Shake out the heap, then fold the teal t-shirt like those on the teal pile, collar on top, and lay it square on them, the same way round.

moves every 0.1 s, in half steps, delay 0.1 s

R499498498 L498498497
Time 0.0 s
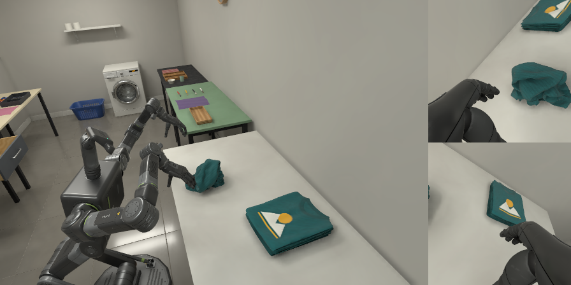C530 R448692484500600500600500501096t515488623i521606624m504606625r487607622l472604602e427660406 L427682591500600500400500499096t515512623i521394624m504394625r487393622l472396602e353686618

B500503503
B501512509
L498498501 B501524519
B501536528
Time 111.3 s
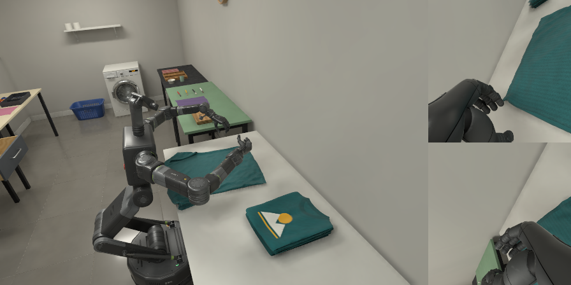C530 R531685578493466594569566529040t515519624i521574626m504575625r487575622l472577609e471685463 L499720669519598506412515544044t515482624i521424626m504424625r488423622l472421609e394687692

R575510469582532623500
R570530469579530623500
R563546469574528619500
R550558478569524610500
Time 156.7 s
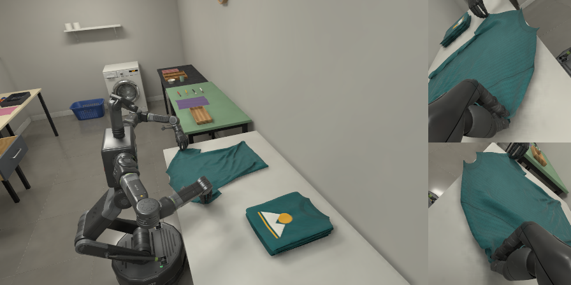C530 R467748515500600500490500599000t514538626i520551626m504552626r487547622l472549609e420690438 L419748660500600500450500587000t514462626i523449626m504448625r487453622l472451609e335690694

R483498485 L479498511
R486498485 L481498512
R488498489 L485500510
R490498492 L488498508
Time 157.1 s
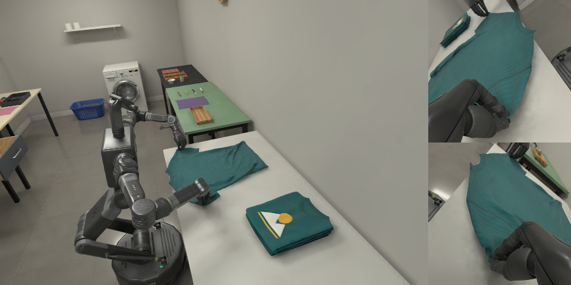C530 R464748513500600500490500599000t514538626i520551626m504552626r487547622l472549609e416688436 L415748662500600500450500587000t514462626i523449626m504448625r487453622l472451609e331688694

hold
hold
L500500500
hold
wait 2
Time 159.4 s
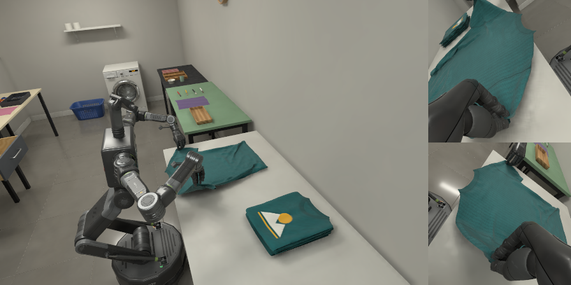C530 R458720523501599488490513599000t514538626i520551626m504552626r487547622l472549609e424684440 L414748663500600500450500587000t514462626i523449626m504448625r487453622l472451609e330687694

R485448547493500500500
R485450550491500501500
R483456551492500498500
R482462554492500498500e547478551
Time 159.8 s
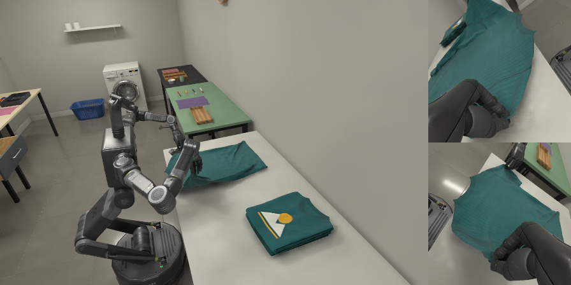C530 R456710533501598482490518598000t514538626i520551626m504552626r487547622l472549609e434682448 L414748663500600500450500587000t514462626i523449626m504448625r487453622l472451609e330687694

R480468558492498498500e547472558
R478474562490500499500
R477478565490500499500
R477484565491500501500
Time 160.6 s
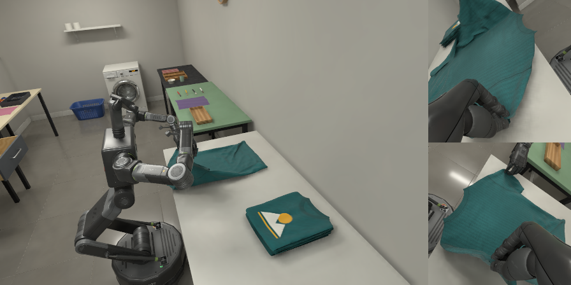C530 R448702558503595469490531595000t514538626i520551626m504552626r487547622l472549609e451673475 L414748663500600500450500587000t514462626i523449626m504448625r487453622l472451609e330687694

R478514562494500499500
R480518561494500499500e515488571
R478524559494500499500
R479526556494500499500
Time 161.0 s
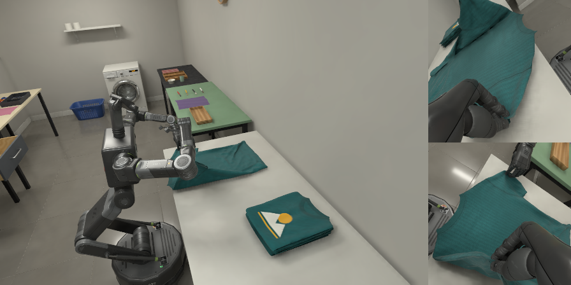C530 R444705571503593464491536593000t514538626i520551626m504552626r487547622l472549609e455671490 L414748663500600500450500587000t514462626i523449626m504448625r487453622l472451609e330687694

R481534555494500499500
R480538553494500499500
R482542550496500500500
R483544547497500499500
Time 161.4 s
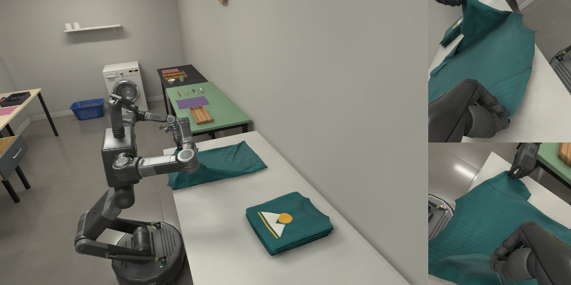C530 R440712582504592460491540591000t514538626i520551626m504552626r487547622l472549609e457672503 L414748663500600500450500587000t514462626i523449626m504448625r487453622l472451609e330687694

R485548543497500499500
R484550541
R486552537
R487554535500500500500e496520538
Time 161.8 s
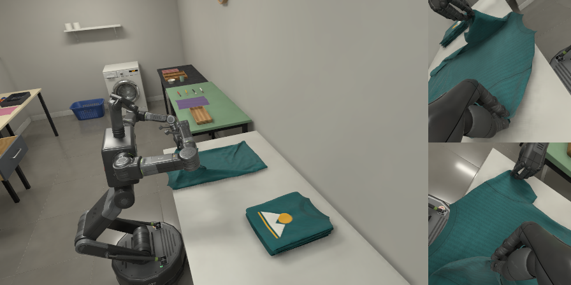C530 R437722592504591458491542590000t514538626i520551626m504552626r487547622l472549609e457676514 L414748663500600500450500587000t514462626i523449626m504448625r487453622l472451609e330687694

R489558531
R488560529
R487562525
R490560521
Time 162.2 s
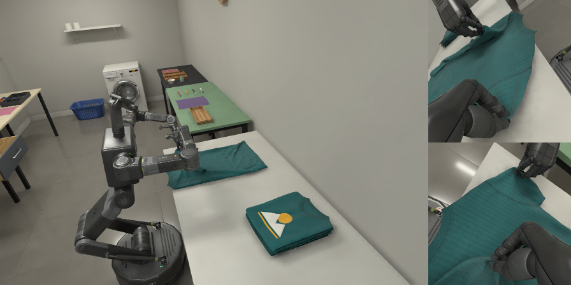C530 R435734598504591458491542590000t514538626i520551626m504552626r487547622l472549609e456682521 L414748663500600500450500587000t514462626i523449626m504448625r487453622l472451609e330687694

R494550516
R497534509
R498516504
R497506499
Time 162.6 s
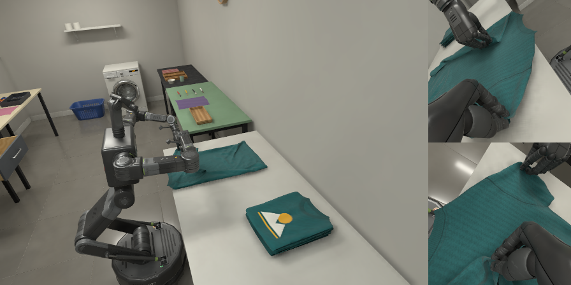C530 R434744602504591458491542590000t514538626i520551626m504552626r487547622l472549609e455687524 L414748663500600500450500587000t514462626i523449626m504448625r487453622l472451609e330687694

hold
hold
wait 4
R500496496
hold
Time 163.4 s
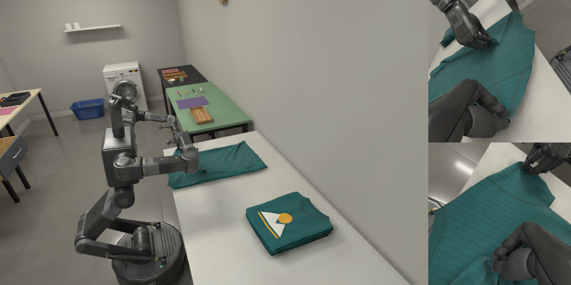C530 R434744602504591458491542590000t514538626i520551626m504552626r487547622l472549609e455688524 L414748663500600500450500587000t514462626i523449626m504448625r487453622l472451609e330687694

hold
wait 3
R498502501
R497506502
R496510505
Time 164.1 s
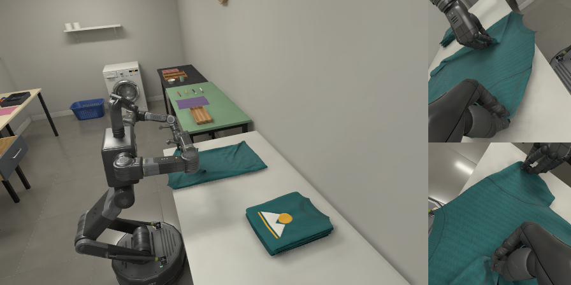C530 R434745602504591458491542590000t514538626i520551626m504552626r487547622l472549609e455688524 L414748663500600500450500587000t514462626i523449626m504448625r487453622l472451609e330687694

R496512505
R496510505
R497508502
hold
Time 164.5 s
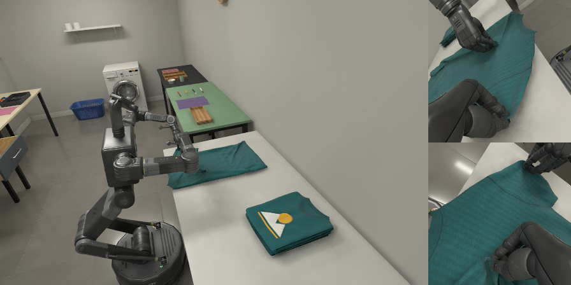C530 R433747603504591458491542590000t514538626i520551626m504552626r487547622l472549609e455690526 L414748663500600500450500587000t514462626i523449626m504448625r487453622l472451609e330687694

hold
R499498498
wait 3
Rt502517494i500493497m500498498r500504500l499504500
Rt501501497i501506500m500507499r499515502l499510501
Rt501490499i501510500m500514500r499517500l500519500
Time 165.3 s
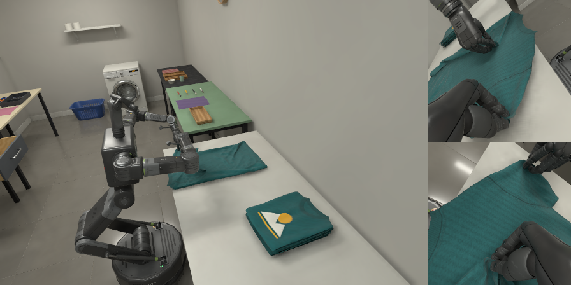C530 R433748603504591458491542590000t514538626i520551626m504553625r487549622l472551609e455690526 L414748663500600500450500587000t514462626i523449626m504448625r487453622l472451609e330687694

Rt501487499i500517499m500514500r501512499l501516500
Rt500487500i500515499m500510500r501508499
Rt500494500i500508500m500504500r501505500l501505499
Rt500499500r500504500
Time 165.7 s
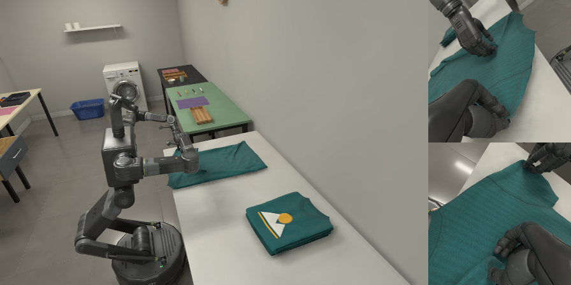C530 R433747603504591458491542590026t515526624i521567625m504567625r488565622l472568610e455690526 L414748663500600500450500587000t514462626i523449626m504448625r487453622l472451609e330687694

Rl500501500
Ri500499500
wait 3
R496492505
R493486512
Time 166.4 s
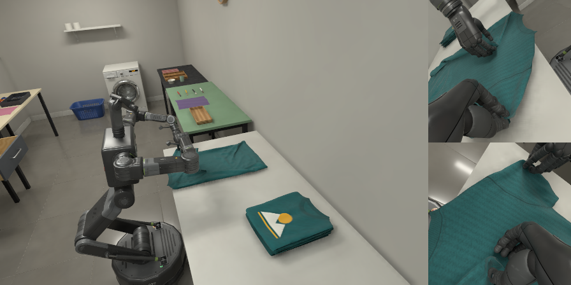C530 R433747603504591458491542590026t515526624i521567625m504568625r487568622l472570609e455690526 L414748663500600500450500587000t514462626i523449626m504448625r487453622l472451609e330687694

R492476517
R493466519
R496460512
R498454504e500470507
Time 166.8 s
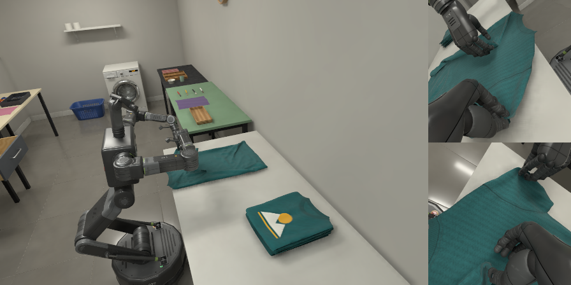C530 R432742607504591458491542590026t515526624i521567625m504568625r487568622l472570609e454688530 L414748663500600500450500587000t514462626i523449626m504448625r487453622l472451609e330687694

R507442486509504499500
R516428469516508499500
R527428449519510500500
R532432439517510501500
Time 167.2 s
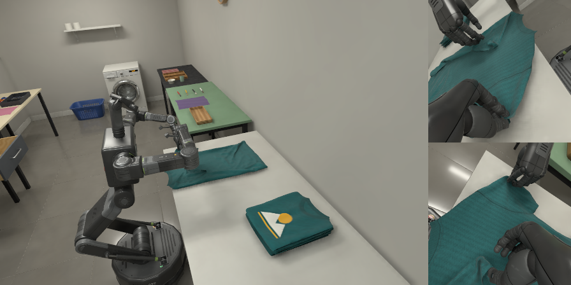C530 R434731604503593464494536593026t515526624i521567625m504568625r487568622l472570609e456682525 L414748663500600500450500587000t514462626i523449626m504448625r487453622l472451609e330687694

R537438431516510502500
R538440430516508502500
R541446426514508500500
R541452424514508500500e493490400
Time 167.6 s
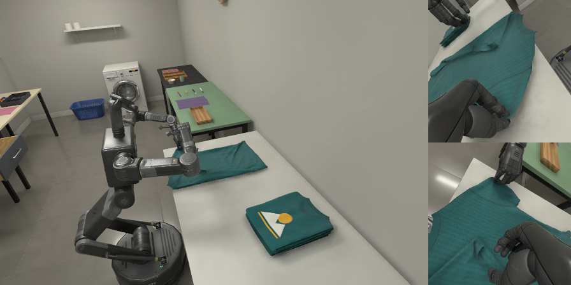C530 R441719591500597476500524597026t515526624i521567625m504568625r487568622l472570609e458680506 L414748663500600500450500587000t514462626i523449626m504448625r487453622l472451609e330687694

R545460419516510499500e485494395
R547466418516512499500
R549472414516514499500
R551476413516516499500
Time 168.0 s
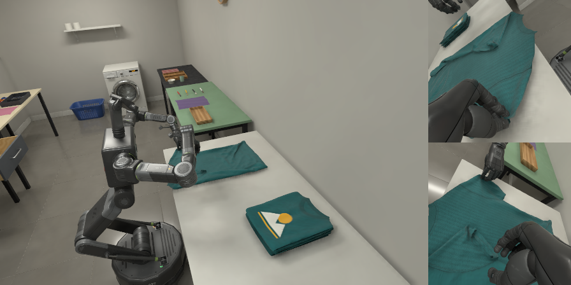C530 R451711576500599487507513599026t515526624i521567625m504568625r487568622l472570609e455679485 L414748663500600500450500587000t514462626i523449626m504448625r487453622l472451609e330687694

R551480413513516499500
R549482414512514497500
R549484414512514497500
R551486413513514499500e444506417
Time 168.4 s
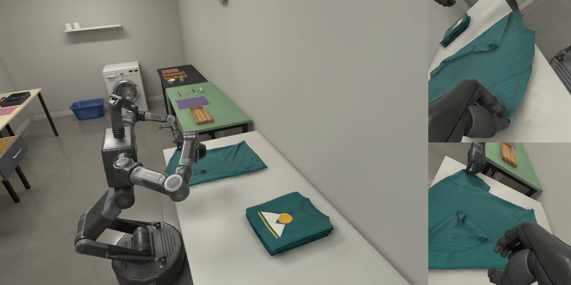C530 R461707559501600497518503598026t515526624i521567625m504568625r487568622l472570609e447682466 L414748663500600500450500587000t514462626i523449626m504448625r487453622l472451609e330687694

R553490412513514499500e441502424
R551492413512514497500
R542494428511510498500
R530498447508508497500
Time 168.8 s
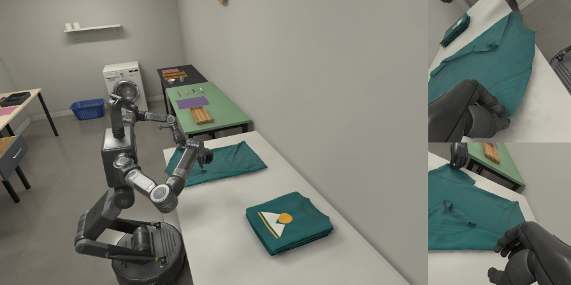C530 R471706542502600506527494596026t515526624i521567625m504568625r487568622l472570609e435683450 L414748663500600500450500587000t514462626i523449626m504448625r487453622l472451609e330687694

R516498473
hold
hold
hold
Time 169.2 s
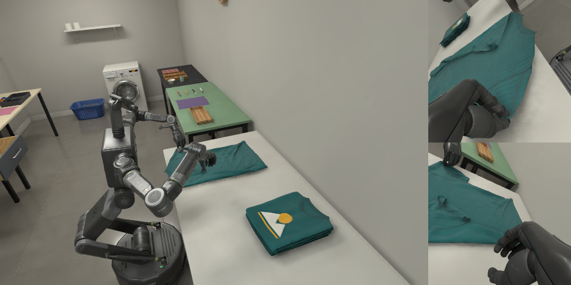C530 R474706537503600508529491595026t515526624i521567625m504568625r487568622l472570609e431683446 L414748663500600500450500587000t514462626i523449626m504448625r487453622l472451609e330687694

hold
hold
R498500501
hold
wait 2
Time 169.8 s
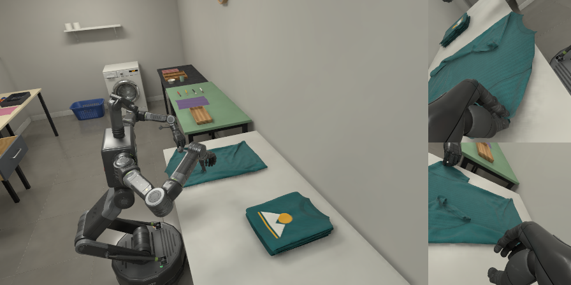C530 R474706538503600508529491595026t515526624i521567625m504568625r487568622l472570609e431683446 L414748663500600500450500587000t514462626i523449626m504448625r487453622l472451609e330687694

hold
L499484498
L500470496503500501500
L502454489504500502500
L504444483505500504500
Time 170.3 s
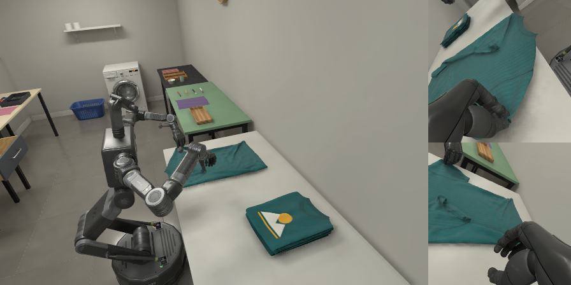C530 R474706538503600508529491595026t515526624i521567625m504568625r487568622l472570609e431683446 L414745662500600501450499587000t514462626i523449626m504448625r487453622l472451609e329687694

L506438480508500505500
L506438477508500505500
L509440473508500505500
L509440470508500505500e531490504
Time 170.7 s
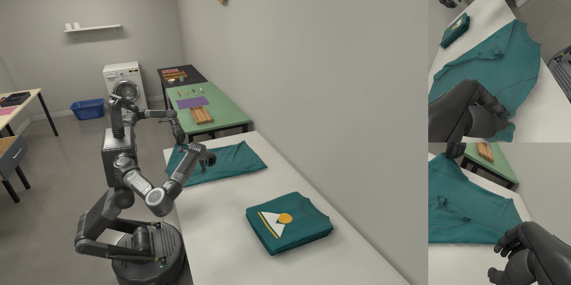C530 R474706538503600508529491595026t515526624i521567625m504568625r487568622l472570609e431683446 L415733658497600506450494587000t514462626i523449626m504448625r487453622l472451609e332686694

L511444465509500506500e538492504
L512446459508500505500
L514452455508500505500
L514454455508500505500
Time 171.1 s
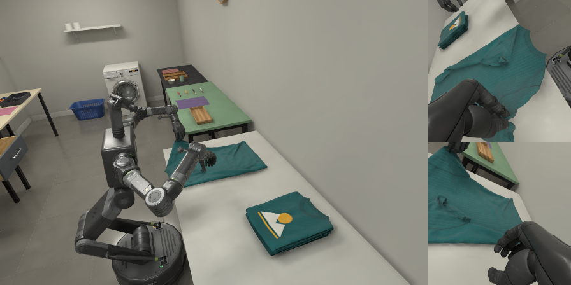C530 R474706538503600508529491595026t515526624i521567625m504568625r487568622l472570609e431683446 L418722651494599511451487586000t514462626i523449626m504448625r487453622l472451609e339685695

L515456453509500506500
L515460450508500505500
L516466444508500505500
L517472441509500503500
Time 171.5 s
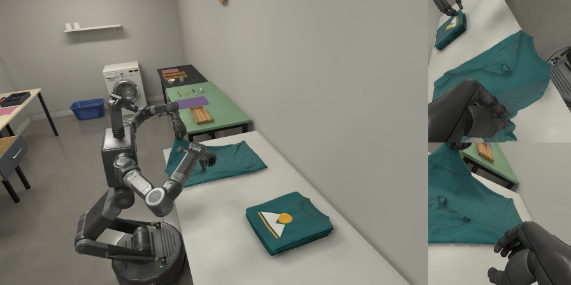C530 R474706538503600508529491595026t515526624i521567625m504568625r487568622l472570609e431683446 L421714642490598517451481585000t514462626i523449626m504448625r487453622l472451609e352684694

L518478439510500505500
L518482439509500506500
L518486439508500505500e571484478
L518490439508500505500e569482475
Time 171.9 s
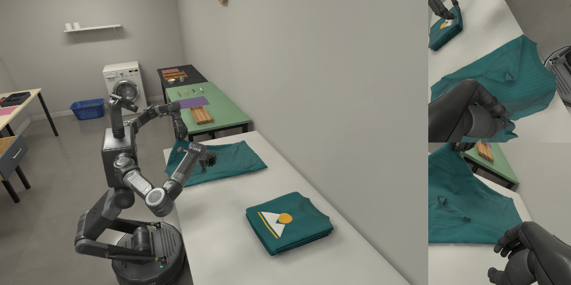C530 R474706538503600508529491595026t515526624i521567625m504568625r487568622l472570609e431683446 L424710630486596523452473584000t514462626i523449626m504448625r487453622l472451609e367682691

L518496439509500503500e570484469
L519502438508500505500e570488465
L518512439507500503500
L517518441507500503500
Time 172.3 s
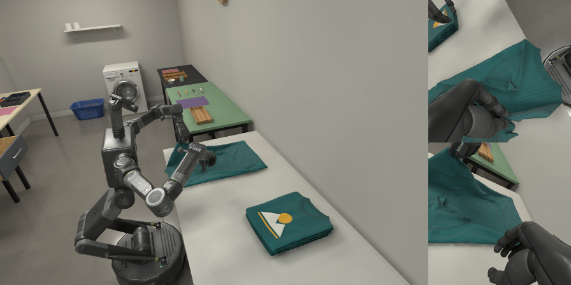C530 R474706537503600508529491595026t515526624i521567625m504568625r487568622l472570609e431683446 L428710618483594529453467582000t514462626i523450626m504448625r487453622l472451609e381679685

L515524443507500503500
L516526444507500503500
L516532447505500504500
L514536451504500502500
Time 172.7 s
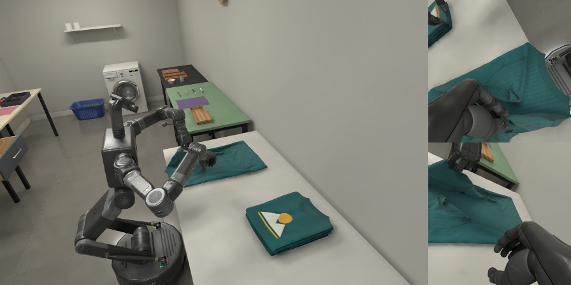C530 R474706537503600508529491595026t515526624i521567625m504568625r487568622l472570609e431683446 L432715607481592533454462580000t514462626i523450626m504448625r487453622l472451609e393679677

L511542455504500502500
L511544457504500502500
L510546460503500501500
L511546462
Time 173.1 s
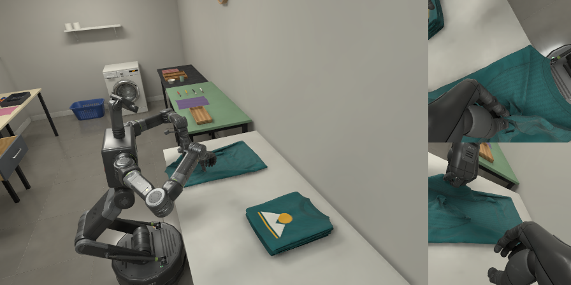C530 R474706537503600508529491595026t515526624i521567625m504568625r487568622l472570609e431683446 L435724597479591536455458579000t514462626i523450626m504449625r487453622l472451609e401682669

L511548465
L509552466e520520473
L508554469
L506552472500500500500
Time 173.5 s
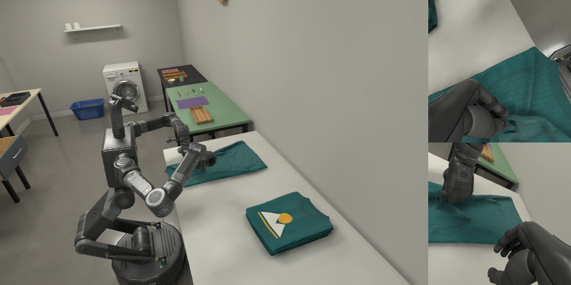C530 R474706537503600508529491595026t515526624i521567625m504568625r487568622l472570609e431683446 L437734590479591537455458579000t514462626i523450626m504449625r487453622l472451609e406687663

L506542480
L503530486
L500516493
hold
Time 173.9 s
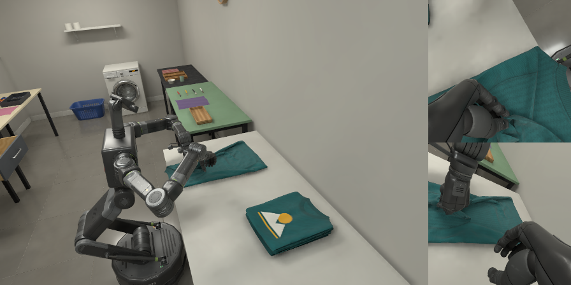C530 R474706537503600508529491595026t515526624i521567625m504568625r487568622l472570609e431683446 L439742586479591537455458579000t514462626i523450626m504449625r487453622l472451609e408691659

hold
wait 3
L498498504
hold
L497498502
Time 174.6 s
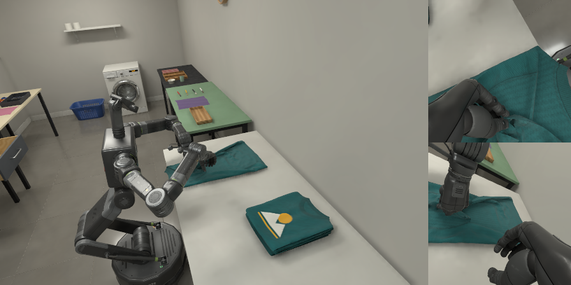C530 R474706537503600508529491595026t515526624i521567625m504568625r487568622l472570609e431683446 L439743586479591537455458579000t514462626i523450626m504449625r487453622l472451609e408692659

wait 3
L497500499
L498502497
L500506493
L502508492
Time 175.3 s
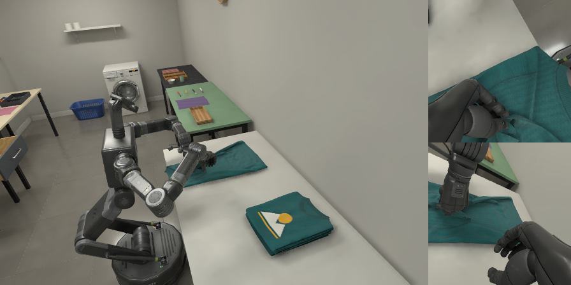C530 R474706537503600508529491595026t515526624i521567625m504568625r487568622l472570609e431683446 L439743586479591537455458579000t514462626i523450626m504449625r487453622l472451609e408692659

L502508492
L500506496
L499502498
hold
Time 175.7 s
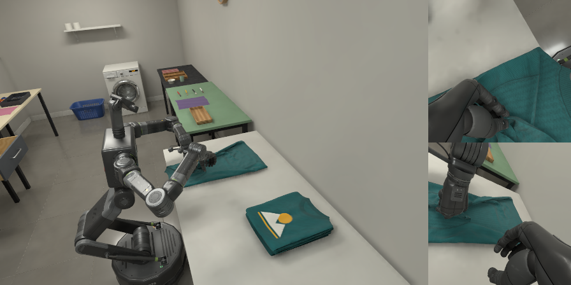C530 R474706537503600508529491595026t515526624i521567625m504568625r487568622l472570609e431683446 L439745584479591537455458579000t514462626i523450626m504448625r487453622l472451609e409693658

hold
Lt503480492i497509496m500503498r500498500l500498500
Lt502492496i498499499m500495499r500492500l499492501
Lt501507498i499488500m500487500r499482500l499482501
Lt502511499i499487500m500487501r500485500l500482500
